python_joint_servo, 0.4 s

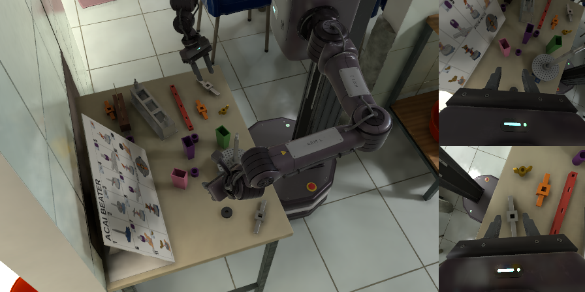R joints 100 40 -123 111 -44 21 -140, 372 -62 70, -26 42 -87, 85 52 0, 46. L joints 93 92 -94 87 -71 37 -152, 450 455 182, 29 -58 -76, -89 -46 1, 44. Torso joints 723. Base. Camera 568 1048 1240, -12 -55 -83, -98 22 0
right.servo_j([1.745, 0.702, -2.145, 1.945, -0.762, 0.368, -2.440])
right.gripper.move(0.046)
left.servo_j([1.617, 1.606, -1.642, 1.516, -1.236, 0.642, -2.647])
left.gripper.move(0.044)
torso.move(0.723)
base.move(0.000, 0.000, 0.000)

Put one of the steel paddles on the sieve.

right.servo_j([1.740, 0.683, -2.147, 1.934, -0.761, 0.378, -2.462])
left.servo_j([1.617, 1.574, -1.632, 1.467, -1.256, 0.645, -2.666])
